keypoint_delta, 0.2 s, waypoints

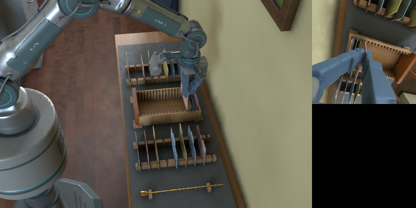R 119 899 905, -1 100 -5, -99 -1 -14, 1. Base. Camera 1041, 0 73 69, 100 -1 0

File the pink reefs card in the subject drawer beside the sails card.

R500512498495500503504501505
